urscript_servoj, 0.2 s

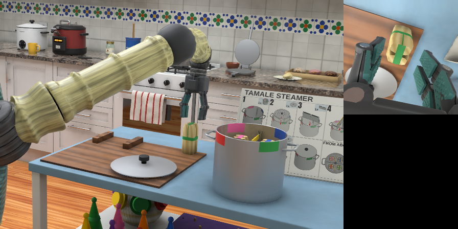R joints 118 22 52 65 -53 -89 17, 904 -191 157, -16 -5 -99, 23 -97 1, 61. Torso joints 486. Camera -543 -1225 566, 77 60 -23, 63 -78 5
servoj([2.0566, 0.3927, 0.9047, 1.1313, -0.9183, -1.5511, 0.2945])
rq_move(117)
set_torso([0.486])

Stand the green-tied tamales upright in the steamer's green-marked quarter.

servoj([2.0373, 0.3971, 0.9115, 1.1420, -0.9332, -1.5345, 0.3044])
rq_move(115)
set_torso([0.484])
